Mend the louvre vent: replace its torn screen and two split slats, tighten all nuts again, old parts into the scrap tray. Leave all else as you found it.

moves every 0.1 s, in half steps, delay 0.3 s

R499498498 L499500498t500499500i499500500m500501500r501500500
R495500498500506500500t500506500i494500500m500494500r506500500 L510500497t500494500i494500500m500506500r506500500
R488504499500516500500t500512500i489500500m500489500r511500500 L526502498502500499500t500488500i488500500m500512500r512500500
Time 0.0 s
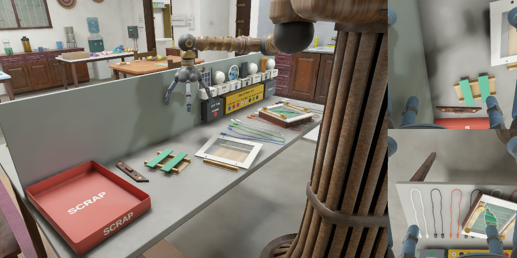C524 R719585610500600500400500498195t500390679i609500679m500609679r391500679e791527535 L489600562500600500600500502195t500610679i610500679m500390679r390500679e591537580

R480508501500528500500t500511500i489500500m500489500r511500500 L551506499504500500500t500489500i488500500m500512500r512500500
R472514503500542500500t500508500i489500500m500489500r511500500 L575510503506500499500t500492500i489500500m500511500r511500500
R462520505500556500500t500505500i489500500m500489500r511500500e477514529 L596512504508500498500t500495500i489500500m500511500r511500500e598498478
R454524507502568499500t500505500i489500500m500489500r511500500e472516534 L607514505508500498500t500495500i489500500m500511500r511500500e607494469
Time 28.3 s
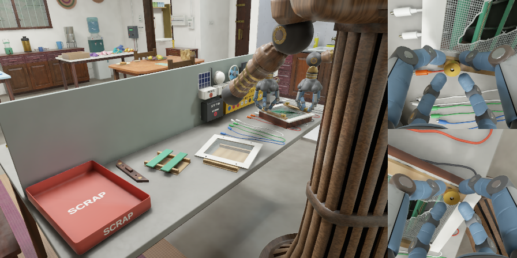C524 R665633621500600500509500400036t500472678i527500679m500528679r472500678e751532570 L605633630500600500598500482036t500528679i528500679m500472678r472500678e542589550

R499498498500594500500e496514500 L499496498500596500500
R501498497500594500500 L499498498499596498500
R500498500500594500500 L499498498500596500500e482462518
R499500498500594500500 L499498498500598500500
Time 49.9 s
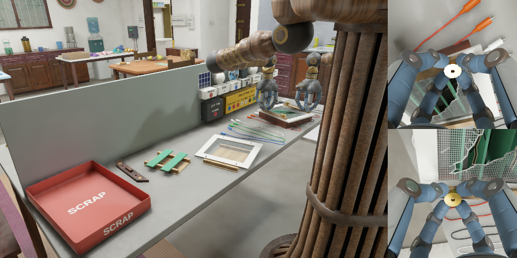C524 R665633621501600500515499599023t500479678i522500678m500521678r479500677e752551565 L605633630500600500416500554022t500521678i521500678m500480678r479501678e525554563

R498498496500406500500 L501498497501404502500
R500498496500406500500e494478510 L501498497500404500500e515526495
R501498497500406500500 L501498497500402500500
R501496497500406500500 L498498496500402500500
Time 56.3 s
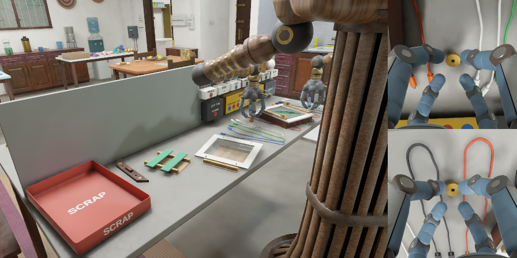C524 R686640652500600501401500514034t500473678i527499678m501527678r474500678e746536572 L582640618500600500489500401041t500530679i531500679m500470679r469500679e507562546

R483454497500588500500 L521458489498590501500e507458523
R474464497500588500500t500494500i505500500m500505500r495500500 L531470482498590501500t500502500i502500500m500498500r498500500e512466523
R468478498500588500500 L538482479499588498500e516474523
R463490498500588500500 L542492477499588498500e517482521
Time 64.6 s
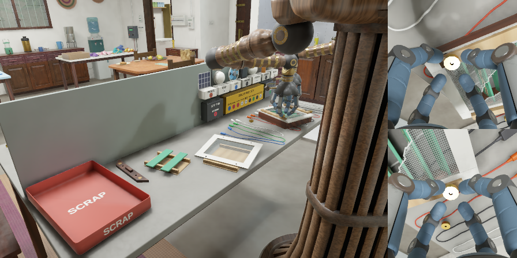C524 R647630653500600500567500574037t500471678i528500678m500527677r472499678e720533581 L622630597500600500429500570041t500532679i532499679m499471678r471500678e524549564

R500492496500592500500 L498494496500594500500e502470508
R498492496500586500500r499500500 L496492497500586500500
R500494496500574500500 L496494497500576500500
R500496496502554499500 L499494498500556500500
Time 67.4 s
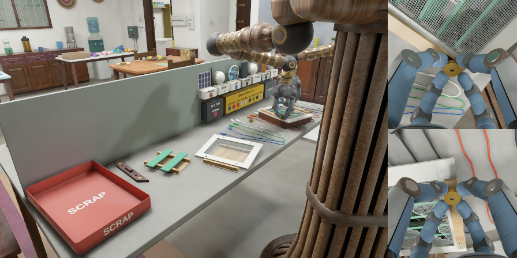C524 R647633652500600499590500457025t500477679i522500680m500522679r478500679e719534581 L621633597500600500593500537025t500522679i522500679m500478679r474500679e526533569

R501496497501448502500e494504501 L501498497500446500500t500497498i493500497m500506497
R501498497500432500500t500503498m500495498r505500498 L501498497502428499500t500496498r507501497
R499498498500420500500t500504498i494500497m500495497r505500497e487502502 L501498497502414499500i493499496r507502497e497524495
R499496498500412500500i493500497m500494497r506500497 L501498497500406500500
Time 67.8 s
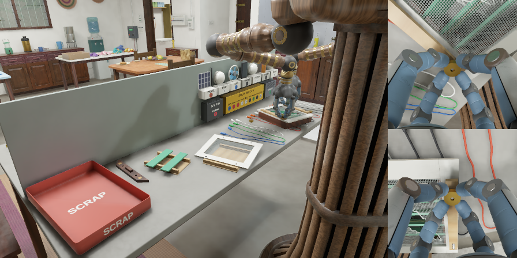C524 R647634652500600500596500474023t500478678i521500679m500521678r479500678e720535581 L621634597500600500585500553022t500521678i521501678m500479678r479499678e525534568

R501496497500408500500e488502504 L501498497500404500500i493498497
R501496497500408500500i493499497 L501498497500402500500
R501496497500408500500 L501498497500402500500i493497497r507502497e504530494
R501496497500408500500 L501498497498402501500
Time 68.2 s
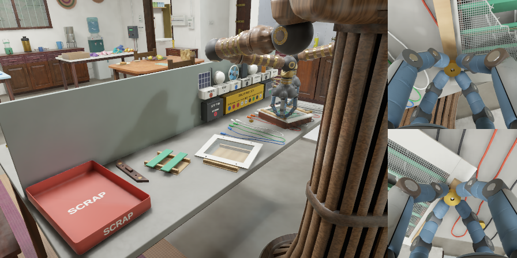C524 R647634652500600500594500535023t500479678i521500678m500521678r479500678e719534581 L621634597500600500534500594022t500521678i521501678m501480678r480499678e524539567

R501496497500408500500e489502501 L501498497501402502500
R501496497500408500500 L501498497501402502500
R501496497500408500500e489504501 L501498497500402500500
R501496497500410500500 L501498497500402500500
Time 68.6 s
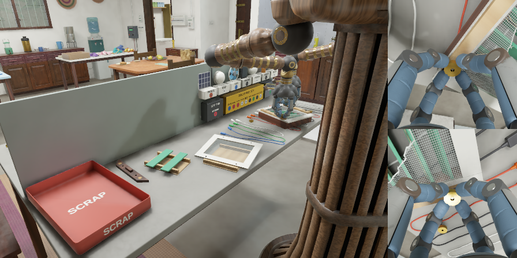C524 R647634652500600500549500587023t500478678i521500678m500521678r479500678e719534581 L621634597500600500461500592022t500521678i521500678m501480678r479500678e523546565

R501496497500408500500e487502502 L501498497500404500500t500497499i493500497r508502496e506538490
R501496497500408500500 L501498497500404500500
R501496497500408500500e489504501 L501498497500402500500
R501496497500408500500 L501498497500402500500
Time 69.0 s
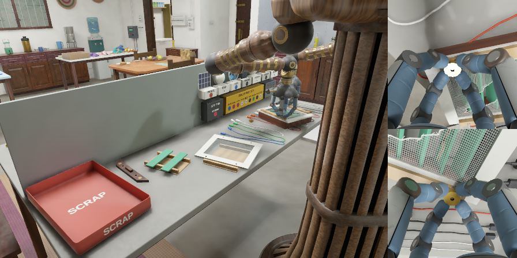C524 R647633652500600500482500598022t500478678i521500678m500520678r479500678e719534581 L621633597500600500409500542022t500521678i521499678m500480678r479500678e523555562

R501496497500408500500e487502502 L501498497500402500500e511542486
R501496497500406500500 L501498497500400500500
R501496497502404499500e488502504 L501498497500398500500i493500496m500504498
R501496497502404499500 L501498497500398500500
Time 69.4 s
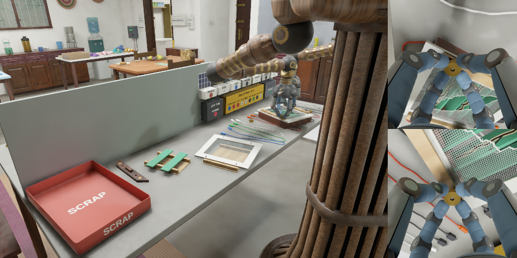C524 R647633652500600500423500564022t500478678i521500678m500520678r479500678e719534581 L621633597500600500405500470022t500522678i521500678m500480678r479500678e524564558

R501496497500404500500e489502501 L501498497500398500500e520544481
R501496497500404500500 L501498497500398500500
R502496499500404500500e489504501 L501498497501398502500
R502496499500404500500 L501498497501398502500
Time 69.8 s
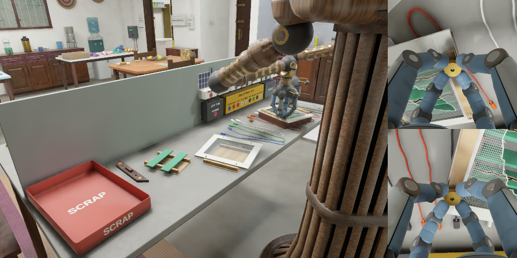C524 R647633652500600500400500497022t500478678i521500678m500520678r479500678e719534582 L621633597501600500453500412022t500522678i521500678m500480678r479500678e527574553

R501496497500404500500e492502502 L501498497500398500500r508500496e530546479
R501496497500404500500t500504498r505499498 L501498497500398500500i493501497
R501496497500404500500e492502502 L501498497500398500500m499504499e535544476
R501496497501404502500 L501498497501400502500
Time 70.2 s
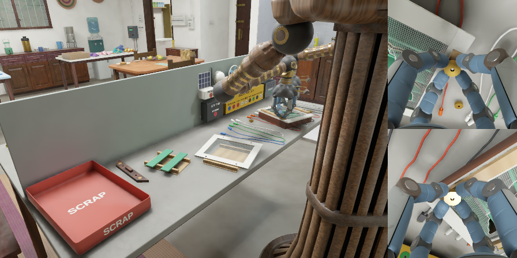C524 R647633652500600499428500431022t500479678i521500678m500521678r479500678e719534582 L621633597500600500528500404022t500521678i521500678m501479678r480501678e532585548

R501496497501408502500e494502501 L501498497501402502500t501497498i492500496e538540477
R501496497500412500500 L503498496501404502500t501497498r508501496e533532481
R499496498502416499500 L501498497501410502500t501497499e520516490
R499496498502420499500 L501498497502418499500t501497499e506504499
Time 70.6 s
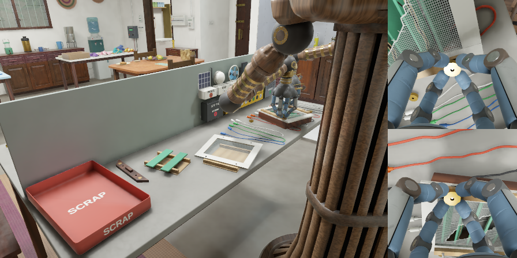C524 R647633652500600499492499400022t500479678i521500678m500520678r479500678e719534582 L621633597500600499587500450022t500521678i521501678m501480678r480500678e539595542

R501496497500434500500 L501498497502432499500t501497499i492499496e499498503
R501496497500452500500 L501498497500448500500t501497498e501496506
R501498497501472502500 L502498499500470500500t501497498
R501496497500488500500 L501498497500488500500t501497499
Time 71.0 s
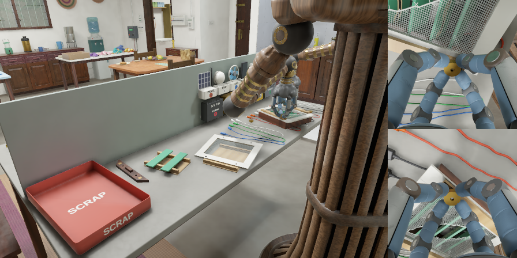C524 R647633652501600500551500414022t500479678i521500678m500520678r479500678e719533582 L621633597501600500599499514022t500521678i521501678m500480678r480500678e543600539

Rt500503498i494499497m500495497r504500498 Lt501498499i493500497m500503498r506501497
Rt500502499i496500498m500497499r503500499 Li494500497m500502498r505501497
Lt501499499m500502499r504501498
hold
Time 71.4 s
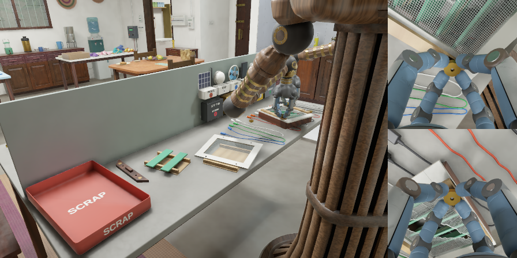C524 R647633652500600500566500425022t500479678i521499678m500520678r479499678e719533582 L621633597500600500594500533022t500521678i521500678m500480678r480500678e543601539

Rm500496498
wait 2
Rt500502499i497500499m500497499r502500499 Li496499498m500501499r503501498
R501496497501502502500t500501500i499500500m500499500r501500500 L499498498500502500500t500499500i499500500m500501500r501500500
R501496497501504502500t500499500i501500500m500501500r499500500 L499498498500504500500t500501500i501500500m500499500r499500500
R501496497500506500500t500498500i501500500m500501500r498500500 L501498497500508500500t500502500i501500500m500498500r499500500
R501496497500524500500t500498500i502500500m500502500r498500500 L502498499500526500500t500502500i502500500m500498500r498500500e488482513
R499496498500548500500t500497500i503500500m500503500r497500500 L500498500500548500500t500503500i503500500m500497500r497500500
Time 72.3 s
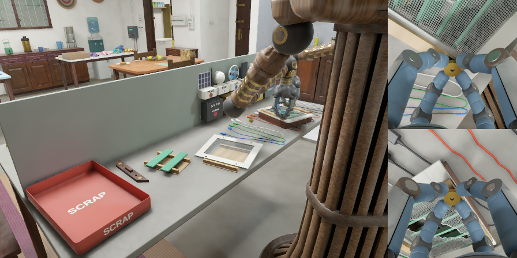C524 R647633652500600500565500424024t500478678i522499679m500521679r478500679e719533582 L621633597500600500595500532023t500522678i521500678m500479678r479500678e543601539

R502498499500572500500t500496500i506500500m500506500r495500500 L499498498500574500500t500503500i504500500m500496500r496500500e470462526
R501500497500586500500 L501498497500592500500
R501498497500594500500t500498500m500504500e490502503 L499496498502598499500t500502500i503500500m500496500r497500500e465450533
R499498498500596500500 L501498497500600500500i502500500r497500500
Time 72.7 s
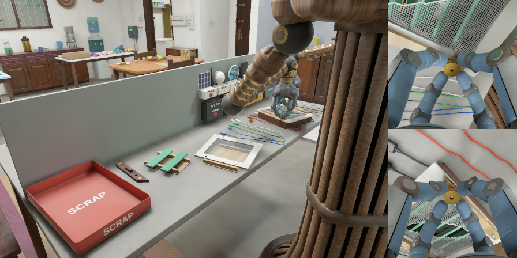C524 R647633652500600500549500413028t500475679i523499679m500523679r476500679e719533582 L621633597500600500599500512028t500525678i524500679m500477679r477500678e541597541

R499496498500596500500t500499500r499500500e487502502 L499498498499600498500i502500500e472448529
R501498497500596500500 L500498500499600498500t500501500
R501498497500594500500 L500496500500600500500e478448527
R501500497500594500500 L501498497500600500500
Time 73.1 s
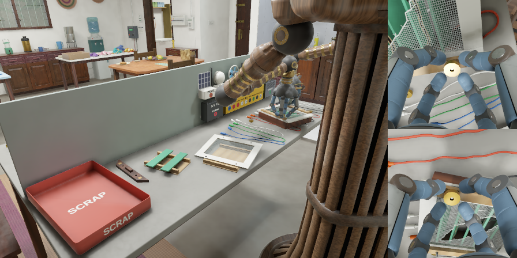C524 R647633652500600500483500402036t500472679i528499679m500528679r472500679e719533582 L621633597499600500582501443035t500527678i527500679m500472678r473500678e534588547

R501498497500596500500e487502502 L499498498499600498500e482450527
R501498497500596500500 L499498498497600499500
R501496497500596500500e488502504 L499496498500600500500
R501498497500596500500 L501498497500600500500
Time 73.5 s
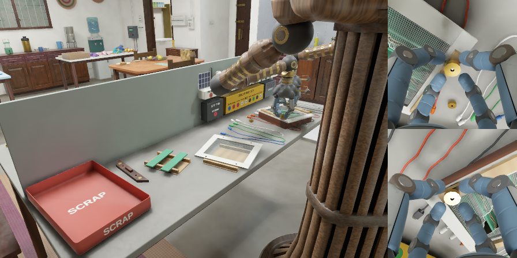C524 R647633652500600500422500437037t500471679i528499679m500528679r471500679e720534581 L621633597499600501521501402037t500528678i529500679m500472678r472500678e528577553

R501496497500594500500 L501498497500600500500e493452521
R501498497500594500500e491508500 L502498499500600500500
R502498499500596500500e491506500 L500498500500600500500
R501498497500596500500e491506500 L501498497500600500500
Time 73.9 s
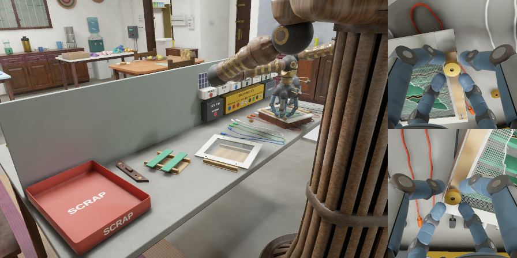C524 R647633652500600500400500506037t500471679i528499679m500528679r471500679e719533582 L621633597500600500447500415037t500528678i529500679m500472678r472500678e525566557

R501498497500596500500e491504500 L501498497500600500500
R501498497500594500500 L501498497498600501500
R501498497500594500500e493504499 L499498498500600500500
R501498497501592502500 L501498497500598500500
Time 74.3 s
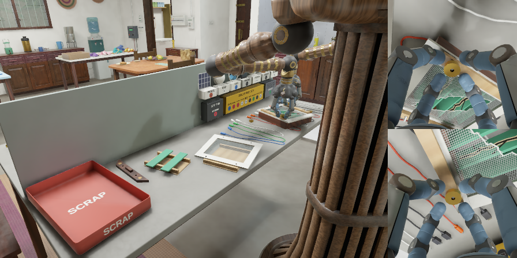C524 R647633652500600500429500570037t500471679i528499679m500528679r471500679e719533581 L621633597500600501403500475037t500528678i529500679m500472678r472500678e524556561

R499498498501592502500e494506501 L501498497500596500500
R501498497500592500500 L502498499500596500500
R501498497500592500500e488502504 L500498500500596500500
R501498497500590500500 L499498498500596500500e505468511
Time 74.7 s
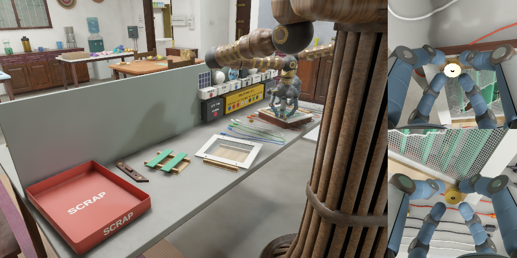C524 R647633652500600500492500600037t500471679i528499679m500528679r471500679e720534581 L621633597500600500412500548037t500528678i529500679m500472678r472500678e524547564

R501496497500590500500 L501498497500596500500
R501498497500592500500 L501496497500596500500
R501500497500592500500e494508501 L501498497500596500500e508474507
R501498497500592500500 L501498497500596500500
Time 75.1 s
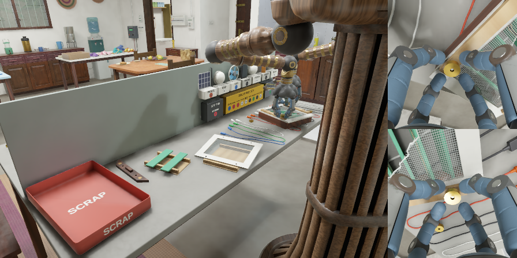C524 R647633652500600500558500582037t500471679i528499679m500528679r471500679e719533582 L621633597500600500467500594037t500528678i529500679m500472678r472500678e524541566

R501498497502590499500e490504503 L499498498500596500500
R501500497502590499500 L499500498500594500500e508480507
R499498498501582502500 L499500498500584500500
R501498497501568502500i499501500r501500500 L502500499500570500500t500501500
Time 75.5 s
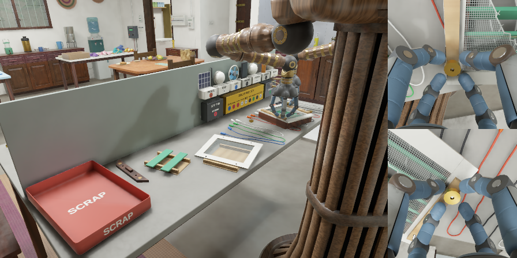C524 R647633652500600499597500525037t500471679i528499679m500528679r471500679e719534581 L621633597500600500538500592037t500528678i529500679m500472678r472500678e525534568

R503500496500544500500t500504500i495501500m500496500r505500500 L501500497499546498500t500496500i495500500m500504500r504500500
R501500497500520500500 L501498497500520500500e504494503
Rt500504500i495500500m500495500r505500500 L499498498500506500500i495500500m500504500
Rt500504500i495500500m500495500r505500500 L501498497500502500500t500496500i495500500m500504500r504500500
